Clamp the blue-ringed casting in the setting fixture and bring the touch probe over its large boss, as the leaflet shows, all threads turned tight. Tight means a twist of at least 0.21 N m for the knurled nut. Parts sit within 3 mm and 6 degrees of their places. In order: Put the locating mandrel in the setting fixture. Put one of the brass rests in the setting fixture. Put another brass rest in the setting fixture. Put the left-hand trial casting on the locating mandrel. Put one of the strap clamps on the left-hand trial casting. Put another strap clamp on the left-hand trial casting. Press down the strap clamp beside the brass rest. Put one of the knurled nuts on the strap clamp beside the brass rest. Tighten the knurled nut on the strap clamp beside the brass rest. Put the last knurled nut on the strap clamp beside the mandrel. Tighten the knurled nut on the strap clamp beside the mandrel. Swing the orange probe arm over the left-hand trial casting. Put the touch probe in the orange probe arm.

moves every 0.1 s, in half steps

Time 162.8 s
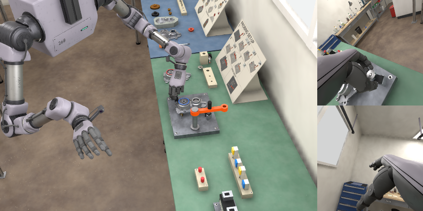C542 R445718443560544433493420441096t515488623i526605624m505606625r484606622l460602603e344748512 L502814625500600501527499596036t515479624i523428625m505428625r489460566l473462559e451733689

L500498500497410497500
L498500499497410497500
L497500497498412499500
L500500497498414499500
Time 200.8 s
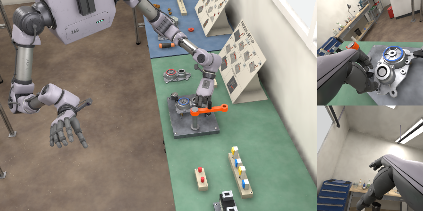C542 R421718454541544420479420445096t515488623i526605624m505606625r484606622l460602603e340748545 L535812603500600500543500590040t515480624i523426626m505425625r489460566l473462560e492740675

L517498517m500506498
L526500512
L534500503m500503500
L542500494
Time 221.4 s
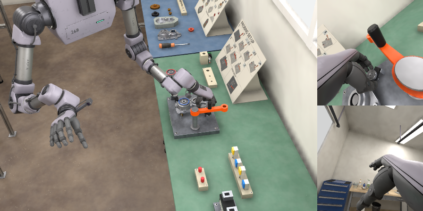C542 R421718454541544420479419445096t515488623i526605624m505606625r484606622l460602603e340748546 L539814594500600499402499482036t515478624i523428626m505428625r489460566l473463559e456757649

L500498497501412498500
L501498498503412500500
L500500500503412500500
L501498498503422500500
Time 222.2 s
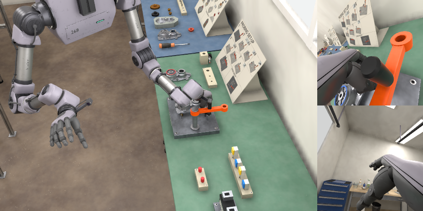C542 R421718454541544420479419445096t515488623i526605624m505606625r484606622l460602603e340748545 L539814593500600500449500414036t515478624i523428626m505428625r489460566l473463559e466754626

hold
Li500502500
Lt500497500i500505500m500504500
Lt500496500i499506500m500505500
Li499506500m500505500
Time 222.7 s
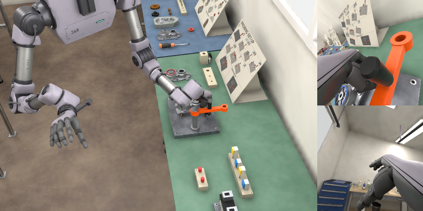C542 R421718454541544420479420445096t515488623i526605624m505606625r484606622l460602603e340748545 L539814593500600500449500414028t515476624i522433626m505432625r489460566l473463559e466754626

Lt500497500i499506500m500505500
Lt500497500i500501499m500505500
Lt500501500i500501499m500505500
Lm500505500
Lt500492498i499507499m500504498r500500499
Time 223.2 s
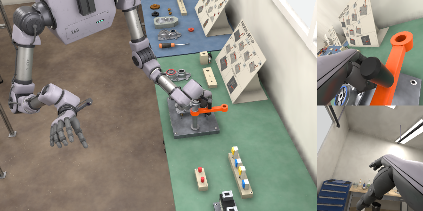C542 R421718454541544420479420445096t515488623i526605624m505606625r484606622l460602603e340748545 L539813594500600500449500414025t515476624i522434625m505437626r489460566l473463559e466754626

Lt501479494i499513497m500509495r500500497l500500498
Lt503470490i499517495m500513493
L500500500500528500500t503470489i499517494m500514493r500500497l500500497
L500500500500566500500t504470489i499518494r500500497
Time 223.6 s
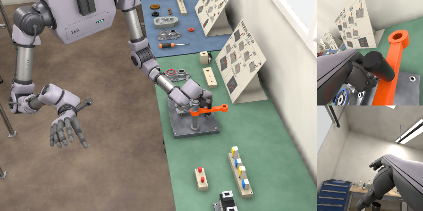C542 R421718454541544420479420445096t515488623i526605624m505606625r484606622l460602603e340748545 L539814594500600500437500422021t515472624i522436625m505438624r489460563l473462556e465755628

L500500500498586499500m500514494l500500498
L500500500498594499500r500500497l500500498
L500500500500592500500r500499497l500500498
L500500500500592500500
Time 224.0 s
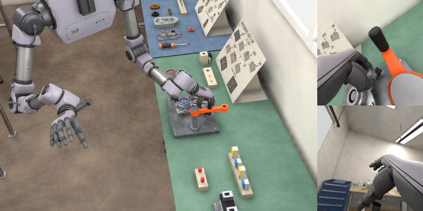C542 R421718454541544420479420445096t515488623i526605624m505606625r484606622l460602603e340748545 L539814594500600501402500480021t515472624i522435626m505438625r488459559l473463554e457757643

L498500499498592499500m500513494r500499498l500499498
L498500499498594499500
L500500500499594502500i498519493r500499498l500499498
L500500500499592502500
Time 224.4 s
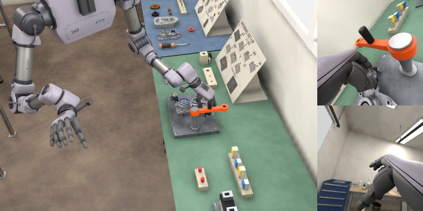C542 R421718454541544420479420445096t515488623i526605624m505606625r484606622l460602603e340748545 L540814594500600501412500547021t515472624i522435626m505438625r488458557l473461552e459755660

L499500502499592502500
L497500500499594502500r500499499l500499499
L497502500499594502500
L499502502499596502500
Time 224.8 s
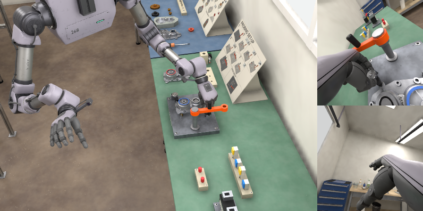C542 R421718454541544420479420445096t515488623i526605624m505606625r484606622l460602603e340748545 L540814593501600500463500593020t515472624i522435626m505438625r488457556l472461551e473749671

L499500502500594503500
L499500502500594503500
L499502502500592503500
L499500502500592503500
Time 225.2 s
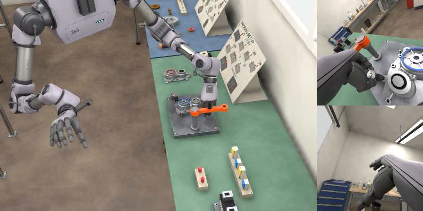C542 R421718454541544420479419445096t515488623i526605624m505606625r484606622l460602603e340748546 L539814593501600500531499595020t515472624i522436626m505438625r488457555l472460551e489745668

L499500502500568503500
L499500502500530503500
hold
hold
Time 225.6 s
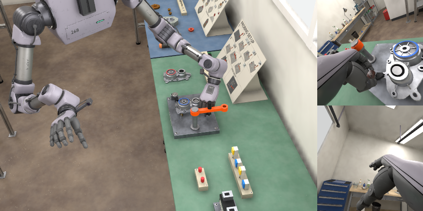C542 R421718454541544420479419445096t515488623i526605624m505606625r484606622l460602603e340748545 L539814593500600500551500586020t516472624i522436626m505438625r488457555l472460551e494744661

Lt501480494i499513496m500508497
Lt500495499i500503499m500502499
Lt500501500i500499500m500499500
hold
Lt500501500i500499500
Lm500499500
Lt500503500i500497500m500497500
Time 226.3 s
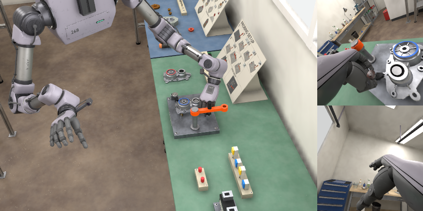C542 R421718454541544420479420445096t515488623i526605624m505606625r484606622l460602603e340748545 L539814593500600500551500586026t516475624i522433626m505436625r488457555l472460551e494744661

Lt500506500i501493500m500492500r500502504l500501503
Lt500505500i501495500m500491500r500501505l501502505
Lt500502500m500495500r500500506l500502506
L500500500500488500500t500499500r500501506l500501505
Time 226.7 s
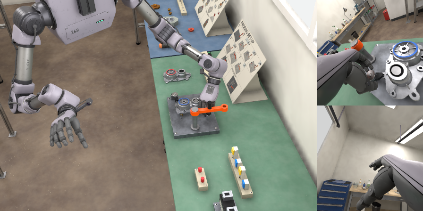C542 R421718454541544420479420445096t515488623i526605624m505606625r484606622l460602603e340748545 L539814594500600500551500586037t515480624i523427626m505427625r488458560l473462556e494744661

L500500500500456500500m500501500
L500500503500426500500r500502504l500500502
L500500503500414500500
L498500499498412499500l500500501
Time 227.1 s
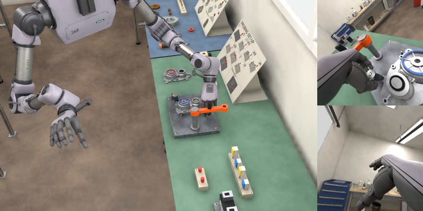C542 R421718454541544420479420444096t515488623i526605624m505606625r484606622l460602603e340748545 L539814594500600501507499600036t516479624i523427626m505428625r489460566l473463559e487745670

L500500497498410499500
L498500499498412499500
L500500500500414497500
L498500499500410497500
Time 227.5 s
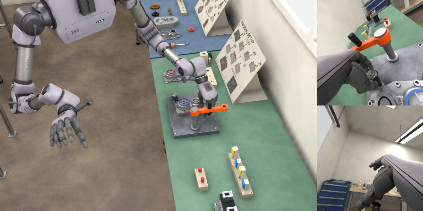C542 R421718454541544420479420445096t515488623i526605624m505606625r484606622l460602603e340748545 L539814594499600500444500583036t516479624i523427626m505428625r489460566l473463559e471750671

L498500499500412497500
L500500497501412498500
L500500497501412498500
L501500498501412498500
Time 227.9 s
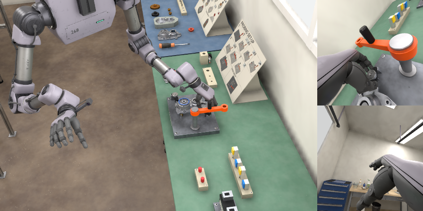C542 R421718454541544420479419445096t515488623i526605624m505606625r484606622l460602603e340748545 L539814594499600499405500531036t516479624i523427626m505428625r489460566l473463559e458755658

L500500500501412498500
L501498498501412498500
L500500497503412500500
L501500498503410500500
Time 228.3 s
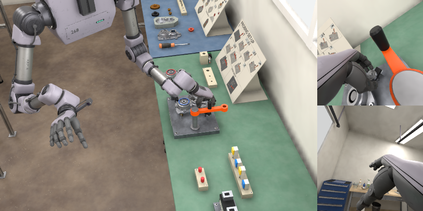C542 R421718454541544420479419445096t515488623i526605624m505606625r484606622l460602603e340748546 L539814594500600499406499466036t516479624i523427626m505428625r489460566l473463559e457757642

L501498498503412500500
L500498500503416500500
L500498500503434500500
L500498500502454501500
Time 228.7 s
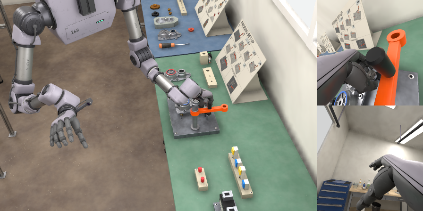C542 R421718454541544420479419445096t515488623i526605624m505606625r484606622l460602603e340748546 L539814594501600499441500419036t516479624i523427626m505428625r489460566l473463559e464755629

L500500500502478501500
hold
hold
L500500500500500500500
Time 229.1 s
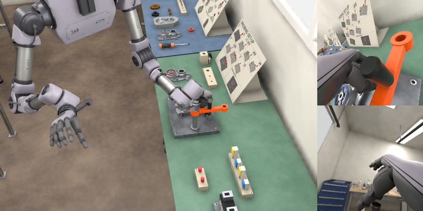C542 R421718454541544420479420445096t515488623i526605624m505606625r484606622l460602603e340748545 L539814594500600500449500414036t516479624i523427626m505428625r489460566l473463559e466754626

Lt499498500i500504499m500502500
Lt499496500i499507499m500505500
Lt500496500
Lt500496500i500504500m500505500
Lt500496500i500503500m500505500
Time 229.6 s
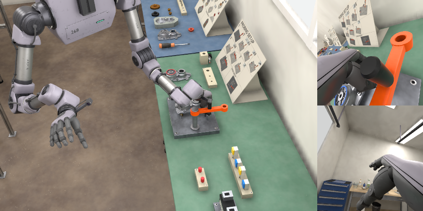C542 R421718454541544420479420445096t515488623i526605624m505606625r484606622l460602603e340748545 L539814594500600500449500414027t515475624i522433625m505433625r489460566l473463559e466754626

Lt500501500i500498500m500505500
Li500498500m500505500
Lt501492498i500504499m500503498
Lt502480495i499510498m500508496r500500497l500500498
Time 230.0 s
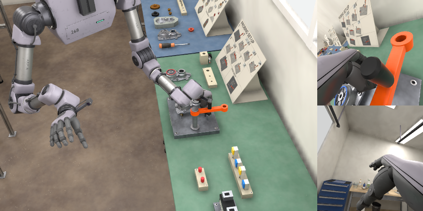C542 R421718454541544420479420445096t515488623i526605624m505606625r484606622l460602603e340748545 L539814594500600500449500414025t515475624i522433625m505437626r489460566l473463559e466754626

L498500499t502481495
L500498500500510500500t501484496r500500497l500500497
L500500500500546500500t502481494i499510497m500509496r500500497
L500500500500578500500t502478493i499511497m500510496r500500497l500500498
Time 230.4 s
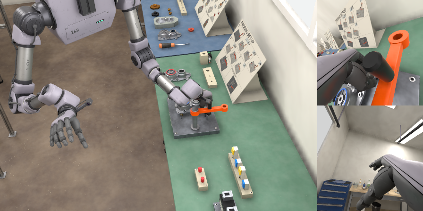C542 R421718454541544420479420445096t515488623i526605624m505606625r484606622l460602603e340748545 L539814594500600500437500422022t515472624i522434625m505437625r489460562l473463556e464755629

L500500500500592500500t502476492i499513496m500512495r500500497l500500498
L500500500500592500500t502473490i499515495m500513494r500499497l500500498
L500500500498592499500t502470489i499516495m500514494l500500498
L500500500498594499500r500499498l500499498
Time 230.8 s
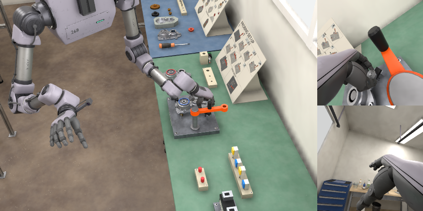C542 R421718454541544420479420445096t515488623i526605624m505606625r484606622l460602603e340748545 L539814594500600501402500480021t516472624i522435625m505437625r488459559l473463554e456757645

L500500500500592500500r500499498l500499498
L500500500499592502500
L500500500497594500500
L500500500497596500500r500499499l500499499
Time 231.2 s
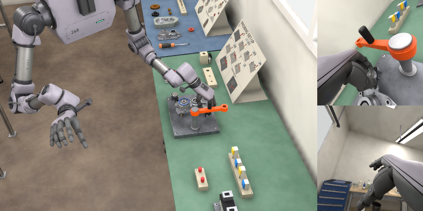C542 R421718454541544420479420444096t515488623i526605624m505606625r484606622l460602603e340748545 L539814594500600501412500547021t516471624i522434625m505437625r488458557l473462552e460754662

L500500500499594502500
L500500500499594502500
L500500500499594502500
L500500500500594503500
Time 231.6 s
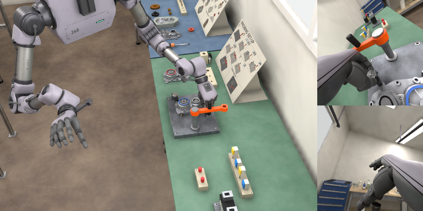C542 R421718454541544420479420445096t515488623i526605624m505606625r484606622l460602603e340748545 L539814594501600500463500593020t516471624i522434625m505437625r488458556l472461551e475749672

L500500500500594503500
L500500500500594503500
L499500502500594503500t500471488i499517494r500499500l500499499
L497500500500582503500
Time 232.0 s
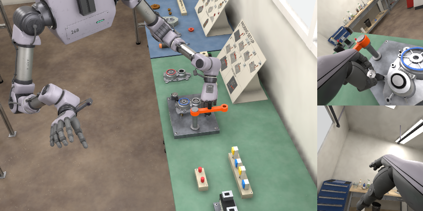C542 R421718454541544420479419445096t515488623i526605624m505606625r484606622l460602603e340748546 L540814593501600500531499595020t517471624i522434625m505437625r488457556l472461551e490744667

L497500500500550503500
hold
hold
Lt499474491i499515495m500512495
Lt499488497i500507498m500506498
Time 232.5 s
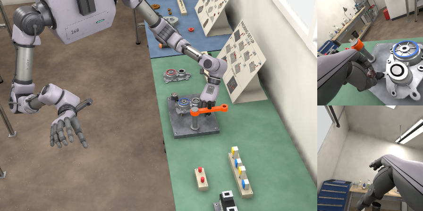C542 R421718454541544420479420445096t515488623i526605624m505606625r484606622l460602603e340748545 L540814593501600500550500586020t517471624i522434625m505437625r488457556l472460550e494744661

Lt500500499i500499500m500500501
Lt500501500m500499500
hold
L499500502i500499500m500499499
Lt500501500i500498500m500499499
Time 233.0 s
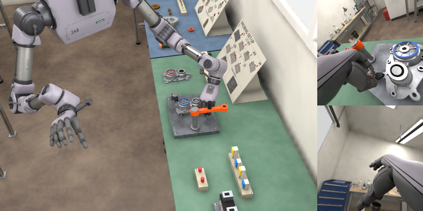C542 R421718454541544420479420445096t515488623i526605624m505606625r484606622l460602603e340748545 L539814593500600500551500586025t517474624i522432625m505435625r488457556l472460550e494744661

Lt499505499i501495500m500494499r500501501l500501501
Lt499506500i500495500m500492500r500501505l500501504
Lt498504500i500497500m500493500r500501505l501503505
Lm500498500r500501505l501502506
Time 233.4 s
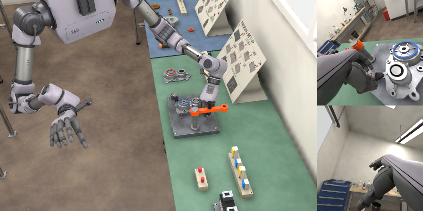C542 R421718454541544420479420445096t515488623i526605624m505606625r484606622l460602603e340748545 L539814594500600500551500586037t516479624i523428625m505427625r488458560l473462555e494744661

L500500500500474500500t499500500r500501505l500501505
L500500500500438500500m500501500r500501504
L497502503500418500500t500499500r500501503
L499500502498414499500r500501502l500500501
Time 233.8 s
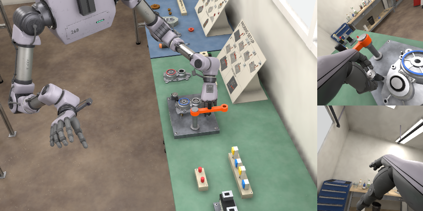C542 R421718454541544420479420444096t515488623i526605624m505606625r484606622l460602603e340748545 L539814594500600501507499600036t515479624i523428625m505428625r489459565l473462559e488745669

L500500497498410499500
L498500499498410499500
L498500499498412499500
L500500500500412497500
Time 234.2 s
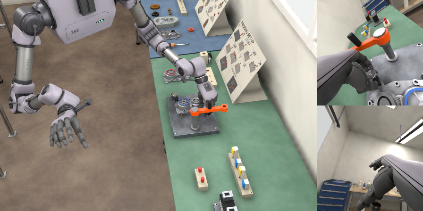C542 R421718454541544420479420445096t515488623i526605624m505606625r484606622l460602603e340748545 L539814594499600500445499583036t515478624i523428625m505428625r489460566l473462559e473749671

L501498498500410497500
L498500499500410497500
L500500497501412498500
L500500497501412498500
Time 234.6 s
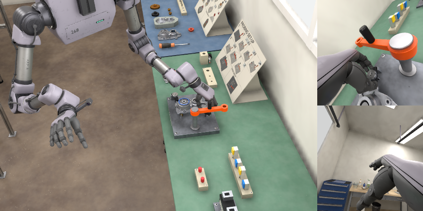C542 R421718454541544420479419445096t515488623i526605624m505606625r484606622l460602603e340748545 L539814594499600499405499532036t515478624i523428625m505428625r489460566l473462559e459755660

L501498498501410498500
L500500500501410498500
L501500498501412498500
L500498497501412498500
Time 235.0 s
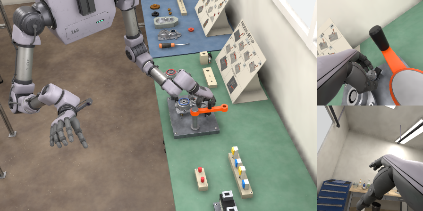C542 R421718454541544420479419445096t515488623i526605624m505606625r484606622l460602603e340748546 L539814594500600499406499466035t515478624i523428625m505428625r489460566l473462559e457757645

L500498497503410500500
L500500500503412500500
L502498501503424500500
L500498500503442500500
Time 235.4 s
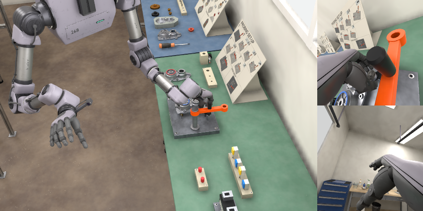C542 R421718454541544420479419445096t515488623i526605624m505606625r484606622l460602603e340748546 L539814594500600500441500420035t515478624i523428625m505428625r489460566l473462559e463755630

L500498500502466501500
L500500500500486500500
hold
hold
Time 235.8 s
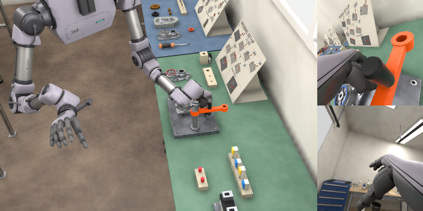C542 R421718454541544420479420445096t515488623i526605624m505606625r484606622l460602603e340748545 L539814594501600500450500414035t515478624i523428625m505428625r489460566l473462559e466754626

L501498496502502501500
L501496496
L503498497
hold
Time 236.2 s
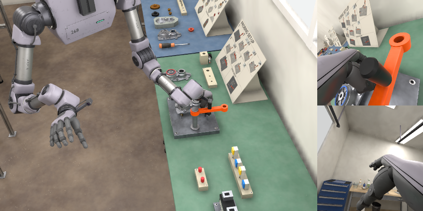C542 R421718454541544420479420445096t515488623i526605624m505606625r484606622l460602603e340748545 L540813593500600500449500414035t515478624i523428625m505428625r489460566l473462559e466754626

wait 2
Lt500497500i500503500m500503500
Lt500496500i500505500m500504500
Lm500504500
Lt500497500i500505500m500504500
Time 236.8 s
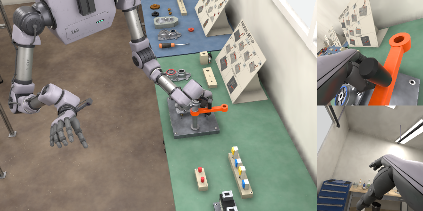C542 R421718454541544420479420445096t515488623i526605624m505606625r484606622l460602603e340748545 L540813593500600500449500414027t515474624i522433625m505432625r489460566l473462559e466754626

Lt500497500i500505500m500504500
Lt500497500i500505500m500504500
Lt500501500i500501500m500500501
Lt501489497i500505498m500505498r500500499l500500499
Lt502477492i499511496m500510495r500500497l500500497
Lt503469488i499516494m500515493
L498500499499520502500i499515495r500500497
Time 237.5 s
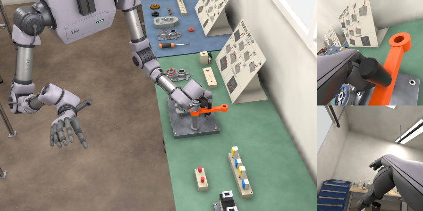C542 R421718454541544420479420445096t515488623i526605624m505606625r484606622l460602603e340748545 L540813593500600500449500414021t515471623i522436625m505434625r489460564l473462557e467754626

L500500500499558502500i499516495m500515494r500500497l500500498
L499500502500584500500l500500498
L499500502500592500500t500472489r500500497l500500498
L500498500498580499500m500512495r500499497l500499498
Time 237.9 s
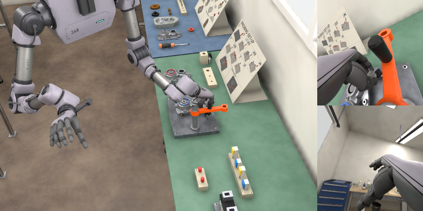C542 R421718454541544420479420445096t515488623i526605624m505606625r484606622l460602603e340748545 L540813593499600500412499452019t520470623i522436625m505436624r489460560l473462555e459756637

L499500502498556499500
L499500502500540500500t495472489m500513494r500499497l500499498
L500500503500534500500
L499500504500486500500t494474489i499513495m500515493r500499498l500499498
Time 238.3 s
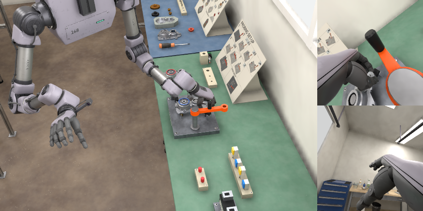C542 R421717453541544420479419445096t515488623i526605624m505606625r484606622l460602603e340748545 L540813592500600500401500485016t521468623i522439625m505435625r488459557l473461552e457757645

hold
Lt494475489r500499499l500499499
Lt497475490i500508497m500517493l500499499
hold
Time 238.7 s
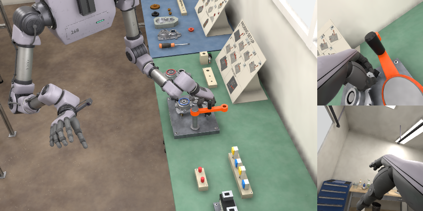C542 R421717453541544420479419445096t515488623i526605624m505606625r484606622l460602603e340748545 L540813591500600499404500473015t517468623i522441624m505434625r488458556l472460551e457757642

L499500504500500500500
hold
hold
hold
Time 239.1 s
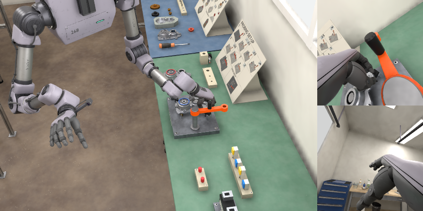C542 R421717454541544420479419445096t515488623i526605624m505606625r484606622l460602603e340748545 L540813591500600499404500473014t516467623i521443623m505434625r488457555l472460551e457757642

L500500503500500500500
Lt497476490i500506498m500518492
hold
Li500503499
Lt498483493i500502499m500513494
Lt499495499i500501500m500504499
Lt500501500i500499500m500500501
Lm500499500
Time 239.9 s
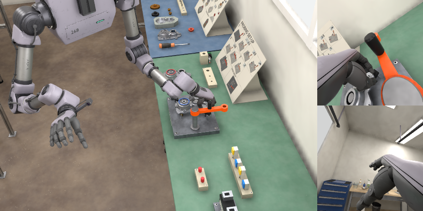C542 R421718454541544420479419445096t515488623i526605624m505606625r484606622l460602603e340748545 L540813591501600499404500474017t516470624i521443623m505432626r488457555l472460551e457757642

Li500499500
Lt500500499i500499500m500499499
Lt499503500i500496500m500497500
Lt499508500i501488501m500493500r500501503l500501503
Lt499510501i501484502m500494500r500501505l501502505
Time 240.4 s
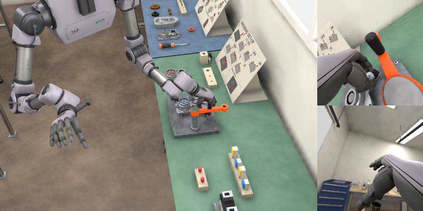C542 R421718454541544420479420445096t515488623i526605624m505606625r484606622l460602603e340748545 L540813591500600499404500474029t515475623i522435624m505427625r488458557l472460552e457757642

Lt499509501i501487502m500497500r500500506l501502506
Lt500503501i500495501m500501500r500501506l500501505
Lm500502500r500501505l500501504
Lr500502504
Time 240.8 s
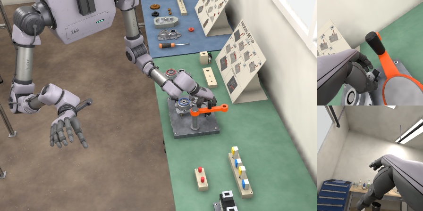C542 R421718454541544420479420445096t515488623i526605624m505606625r484606622l460602603e340748545 L540813591500600499404500474038t515480624i523427625m505427625r489459564l473462558e457757642

Lt500499500i500501500
hold
L499500502502494501500i500499500
L498500511503478500500t500495500i500502500m500502500r500500499
L497500519503464500500t500499500i500501500m500501500r500499500
